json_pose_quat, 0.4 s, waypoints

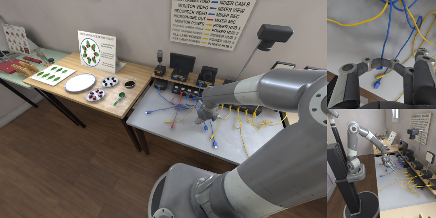R 474 34 60, 17 -8 -98, 62 -76 17, 0, tips 0 -11 158, 30 103 174, 0 7 161, -30 107 171. Base. Head 16 52. Camera 12 178 701, 59 17 -79, 28 -96 0
{"arm": {"position": [0.474, 0.034, 0.060], "rotation": [0.068, 0.936, 0.338, 0.064], "gripper": 0.000, "thumb": [0.000, -0.011, 0.158], "index": [0.030, 0.103, 0.174], "middle": [0.000, 0.007, 0.161], "ring": [-0.030, 0.107, 0.171]}, "base": [0.000, 0.000, 0.000], "head": [0.281, 0.906]}

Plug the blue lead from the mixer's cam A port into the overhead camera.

{"arm": {"position": [0.479, 0.038, 0.038], "rotation": [0.068, 0.936, 0.340, 0.064], "thumb": [0.000, 0.011, 0.143], "index": [0.030, 0.108, 0.170], "middle": [0.000, -0.026, 0.133], "ring": [-0.030, 0.108, 0.170]}, "base": [0.000, 0.000, 0.001], "head": [0.282, 0.906]}
